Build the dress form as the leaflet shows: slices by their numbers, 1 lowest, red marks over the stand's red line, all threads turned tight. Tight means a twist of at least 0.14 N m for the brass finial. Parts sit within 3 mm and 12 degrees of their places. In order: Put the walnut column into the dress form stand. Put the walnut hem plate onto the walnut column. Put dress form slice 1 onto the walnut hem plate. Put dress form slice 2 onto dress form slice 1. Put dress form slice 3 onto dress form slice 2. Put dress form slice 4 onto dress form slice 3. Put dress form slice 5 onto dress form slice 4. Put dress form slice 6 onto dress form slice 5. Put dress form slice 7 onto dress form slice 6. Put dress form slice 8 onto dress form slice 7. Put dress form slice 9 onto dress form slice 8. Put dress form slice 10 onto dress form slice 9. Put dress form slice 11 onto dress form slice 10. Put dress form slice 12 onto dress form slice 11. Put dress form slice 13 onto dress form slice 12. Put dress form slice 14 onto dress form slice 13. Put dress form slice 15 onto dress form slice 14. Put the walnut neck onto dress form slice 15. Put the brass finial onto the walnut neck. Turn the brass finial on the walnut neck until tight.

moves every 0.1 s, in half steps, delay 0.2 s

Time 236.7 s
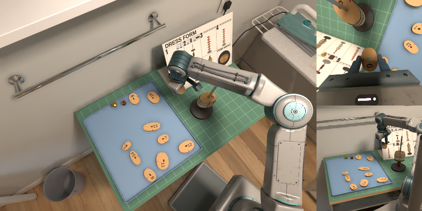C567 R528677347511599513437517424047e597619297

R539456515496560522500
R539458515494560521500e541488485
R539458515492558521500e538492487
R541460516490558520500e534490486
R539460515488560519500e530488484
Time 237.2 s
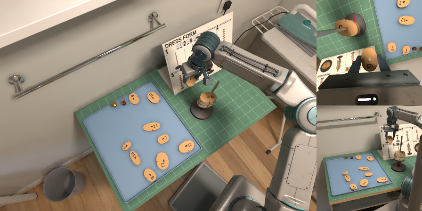C567 R539666351496600508404499471047e608614292

R540462513487560518500e528490485
R540462513485560517500e528492485
R538464512484558519500
R537466512482558518500
R538466510480558517500
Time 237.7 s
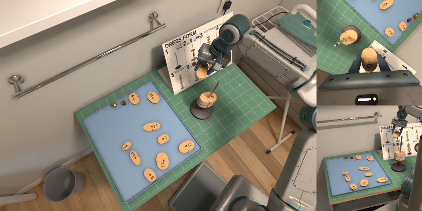C567 R550655355482598502405482527047e616612288

R535466506479558516500e519496489
R535468506477558515500e518498491
R531470504475556514500e515498492
R530472502473554513500
R524476496473550513500
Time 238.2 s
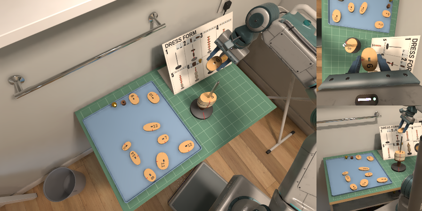C567 R559646357467594498437480575047e622610285

R519480494474544512500
R512486490478538509500
R506490487481530506500
R502494487487522504500
R500498491492514503500
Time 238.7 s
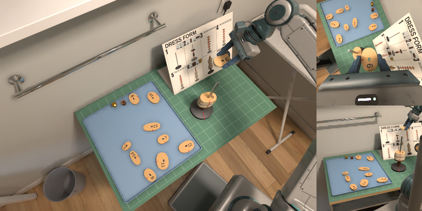C567 R564641355456589493476495597047e626608282

hold
hold
R500500500500500500500
hold
R499500497e505504503
R496500489
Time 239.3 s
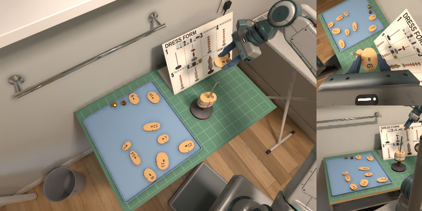C567 R564641354454588493485500599047e627607280

R496500478
R492500462
R488502452
R487502446
R487504446e524482465
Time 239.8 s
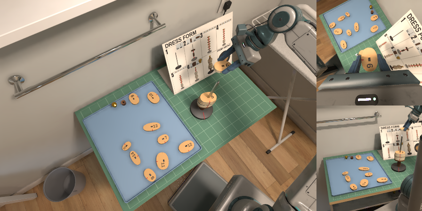C567 R563641348454588493485500599047e630605277

R490510457e520490474
R494514472e515496483
R497514487
R498516495
R500518500
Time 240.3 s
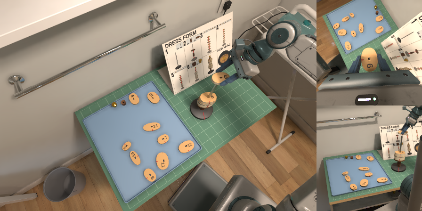C567 R560644337454588493485500599047e636601269

R500518500
R500512500
hold
hold
hold
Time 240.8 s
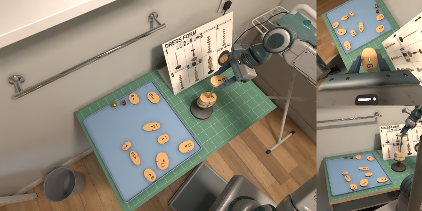C567 R560648337454588493484500599047e637601269

R500506500
R500516500
R500526500
R500536500
R502550501e514518507
R500564500e517524511
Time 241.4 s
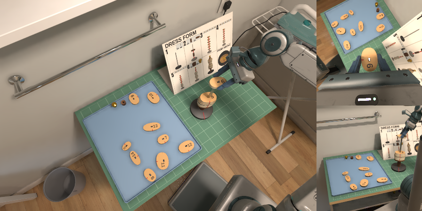C567 R560652337454588493484500599047e637602269

R500582500e518528513
R500596500e514532516
R500590500e513530515
R500572500e509524513
R500550500e506518510
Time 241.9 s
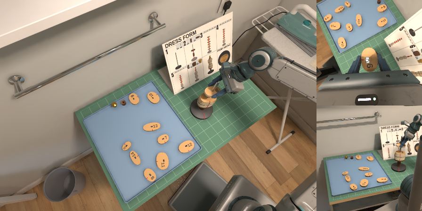C567 R561672337454588492484500599047e641609272

R500534500e504512506
R501520498e503508504
R500512500
hold
R500502500
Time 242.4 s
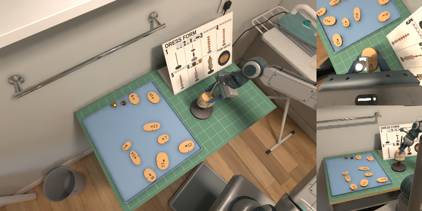C567 R561683337454588493484500599047e643613275

hold
hold
R500502500500500500517
hold
hold
hold
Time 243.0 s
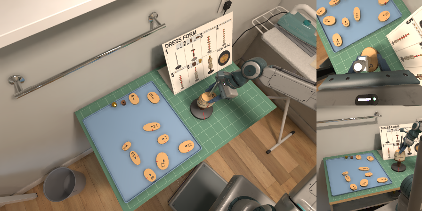C567 R561683337454588492484500599061e643614275

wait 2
R500478500
R500454500
R500428500e494474486
R500412500e491470482
R500394500e486464479
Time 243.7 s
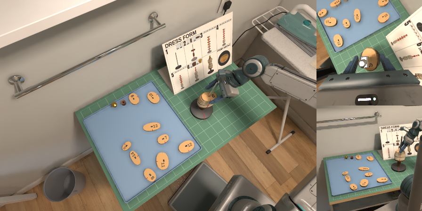C567 R561679337454588493484500599064e642612274

R499382497e479464480
R499378497e475464483
R492388494500496500500e472468488
R463430471500490500500e472474493
R435480447500486500500e477482497
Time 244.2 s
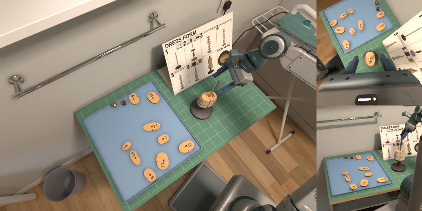C567 R561650337454588493485500599064e638602269

R423528439499484497500e485492504
R424560442500486500500e488500510
R427580444500488500500e490508515
R434586445500488500500e488512521
R435590447500488500500e482514527
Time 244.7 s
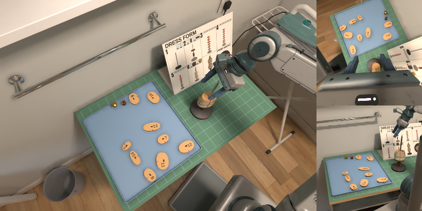C567 R545648325456589488473500596064e632598269

R437592451500490500500e477516533
R439594452499490502500e473520536
R439596452499490502500e467522539
R443598454500490500500e461526543
R444596456500490500500e456528543
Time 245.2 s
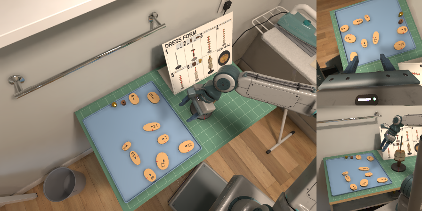C567 R528672311457589483463500593064e627602276

R451590460500490500500e455530540
R459584466502492501500e457528537
R468574475502494501500
R476562481499494502500
R486544488500494500500
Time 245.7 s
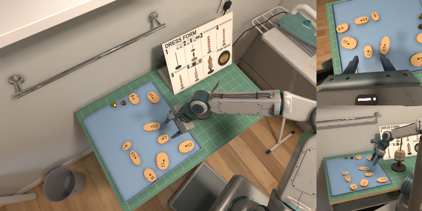C567 R514697299459589479455500589064e615610287

R494528495
R497514496
hold
hold
R502498501
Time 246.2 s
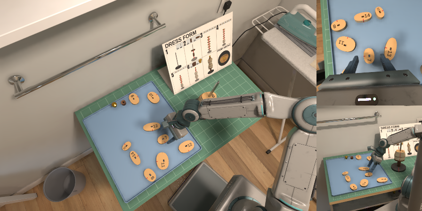C567 R510708296459589477451500587064e609614292

hold
hold
hold
R502500501
hold
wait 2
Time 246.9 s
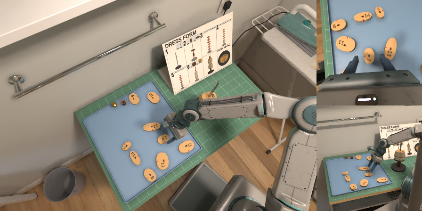C567 R511708297459589478452500587064e610614292

R496510496499500502491
R492520494
R490530493e487518512
R491536491e484520514
R493538492
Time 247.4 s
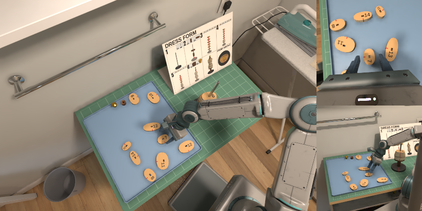C567 R510711296459588477452500588055e609615292

R496534496
R498526499
R500520500
hold
hold
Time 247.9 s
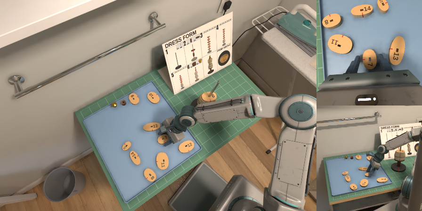C567 R508719295459588477451500587055e605619296

hold
R500500500500500500460
R500500500500500500460
R500500500500500500460
R500500500500500500490
R500500500500500500490
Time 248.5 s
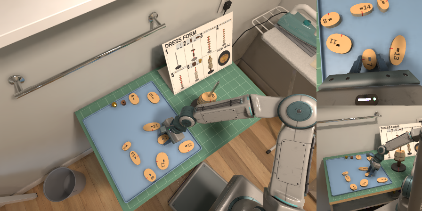C567 R508720295459588477452500587041e605620296

R500500500500500500490
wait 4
R500478500
R502454501
R513430502501502498500e529466474
R525414504500506500500e545458464
R545404509500510500500e560450452
R558400513498512499500e569450443
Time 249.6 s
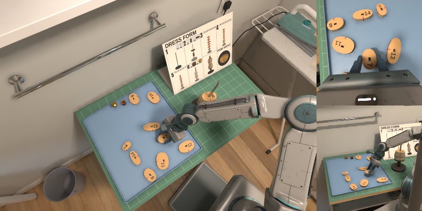C567 R509711295459588478452500588041e608615293

R566400515498512499500e571456437
R568402516500512500500e571460433
R572406516500512500500e567466433
R573408519500510500500e563472433
R576406522500510500500e555478434
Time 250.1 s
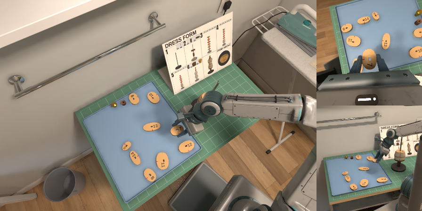C567 R524685298457589483462500593041e626602277

R577406525498512499500e550482436
R578408528498514499500e544486439
R577410529499512502500e538490445
R573416532499512502500e529494456
R565426535500512500500e518496469
